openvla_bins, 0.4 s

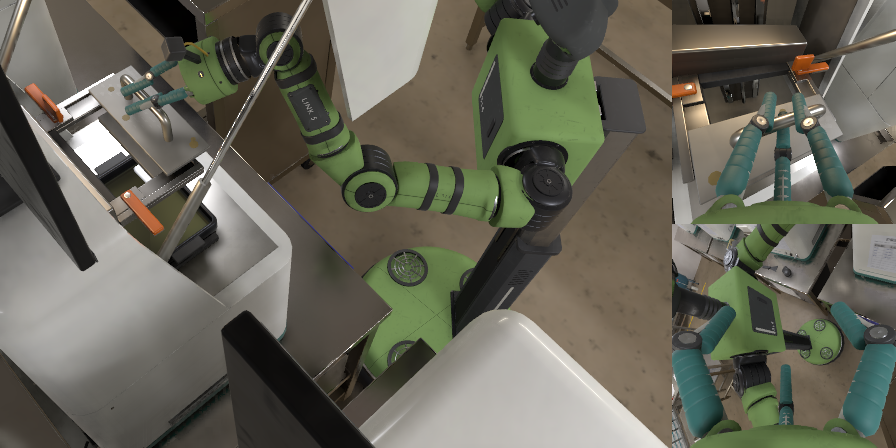R 139 -467 1217, 12 98 15, -99 13 -6, 102. L -290 -178 1017, -93 33 18, -37 -89 -27, 21. Camera 1538, 9 -48 -87

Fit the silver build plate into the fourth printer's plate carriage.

128 128 128 128 128 128 255 113 140 122 128 129 127 0
